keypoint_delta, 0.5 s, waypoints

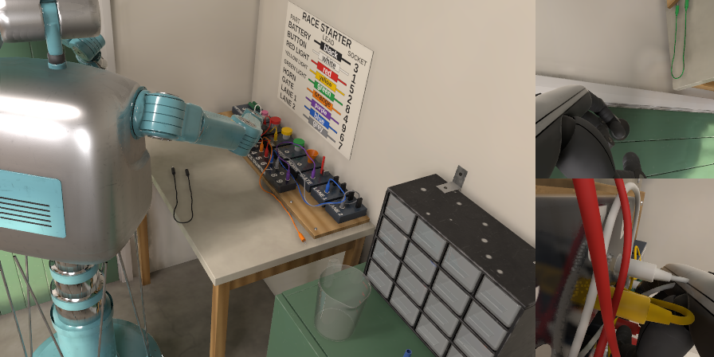R 80 943 1670, 68 54 50, -57 -4 82, 0, tips 15 36 106, 20 56 109, 7 45 63. L -473 699 1404, -49 87 12, -26 -1 -97, 12, tips 18 -28 107, 17 -66 108, 7 -44 74. Base. Camera 994, 5 58 82, 100 -9 0

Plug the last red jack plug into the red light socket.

R500498499503500497497499504t504515491i501484489m500500500 L500500500499499495501499504t500500500i500500500m500500500 B500500500
